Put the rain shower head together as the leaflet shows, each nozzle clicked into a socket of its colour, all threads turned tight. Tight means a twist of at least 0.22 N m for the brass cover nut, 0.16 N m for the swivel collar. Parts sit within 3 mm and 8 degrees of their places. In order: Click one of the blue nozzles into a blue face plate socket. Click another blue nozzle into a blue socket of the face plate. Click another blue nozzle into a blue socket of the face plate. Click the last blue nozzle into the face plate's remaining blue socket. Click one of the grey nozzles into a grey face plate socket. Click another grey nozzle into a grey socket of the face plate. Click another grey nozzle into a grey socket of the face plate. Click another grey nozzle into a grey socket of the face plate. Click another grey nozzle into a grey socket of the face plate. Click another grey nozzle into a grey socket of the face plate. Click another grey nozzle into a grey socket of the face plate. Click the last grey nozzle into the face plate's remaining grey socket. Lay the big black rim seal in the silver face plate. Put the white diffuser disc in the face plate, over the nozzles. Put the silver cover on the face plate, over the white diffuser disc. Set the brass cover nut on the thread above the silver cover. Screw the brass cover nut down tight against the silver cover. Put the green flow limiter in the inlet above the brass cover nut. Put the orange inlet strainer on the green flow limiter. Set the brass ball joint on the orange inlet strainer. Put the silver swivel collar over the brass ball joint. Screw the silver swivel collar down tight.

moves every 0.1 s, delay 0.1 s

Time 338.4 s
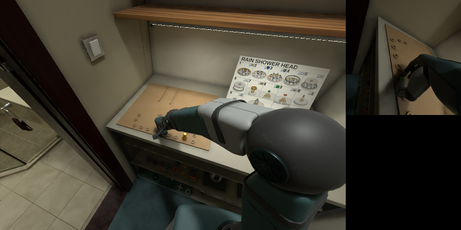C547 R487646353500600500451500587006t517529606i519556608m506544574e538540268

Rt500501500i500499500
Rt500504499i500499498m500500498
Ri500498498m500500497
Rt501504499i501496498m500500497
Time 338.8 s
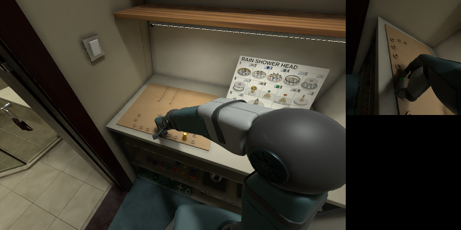C547 R486646353500600500451500587005t517529607i519555608m506544574e538540268

Rt500503499m500500497
Rm500500497
Rm500500497
R500498501
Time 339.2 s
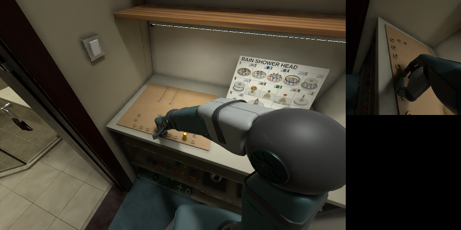C547 R486646353500600500451500587004t518531607i519556609m506544570e538540268

R500492501m500500497
R503487500
R509487500500502500500
R521488501500505500500
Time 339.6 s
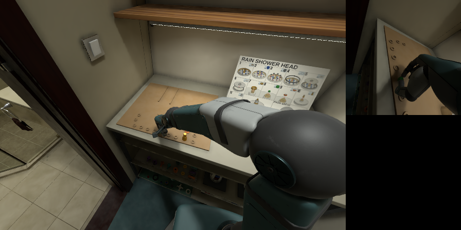C547 R487643353500600500451500587004t518531607i519556609m506544567e539540267

R536487502500508500500
R546484503500510500500
R551484503500511499500
R553485502500512499500
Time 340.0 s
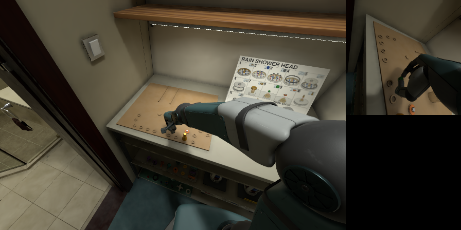C547 R503636354500600500463500593004t518531607i519556609m506544566e546537258

R555487501500512499500
R556488499500513499500
R556489498500513499500
R556491496500514499500
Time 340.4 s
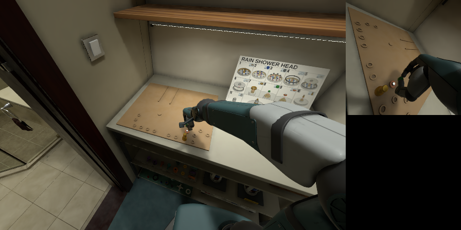C547 R522631354500600500478500598004t518531607i519556609m506544566e550536251

R557493494500514499500
R557494493500514499500
R558495491499514499500
R558497489499515499500
